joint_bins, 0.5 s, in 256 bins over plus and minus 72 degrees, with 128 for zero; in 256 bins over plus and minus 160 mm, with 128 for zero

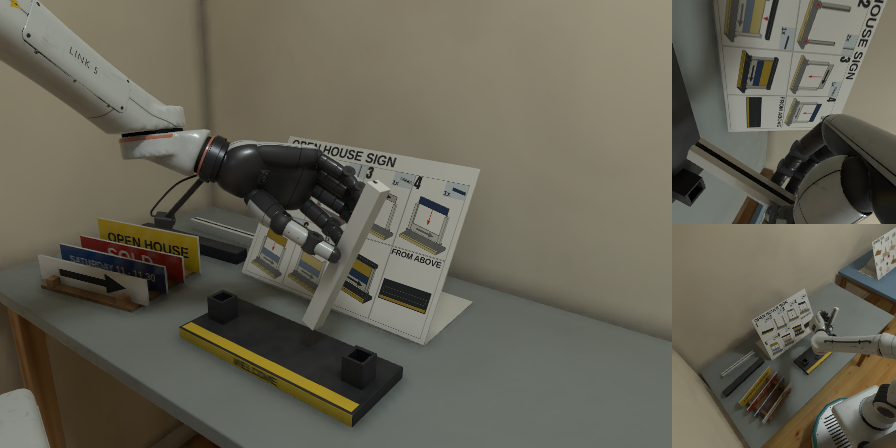R joints -29 -4 132 -103 66 26, 557 4 195, 22 -86 -45, 96 28 -6, 21, tips 20 45 177, 31 87 179, 5 88 179, -18 89 173, -39 97 155. Torso joints 353. Base. Camera 161 -524 467, 56 76 -34, 81 -59 2

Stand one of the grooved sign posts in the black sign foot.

128 134 141 87 153 133 9 129 132 127 128 128 128 129 125 127 128 128 128 128 128 128 128 128 128 128
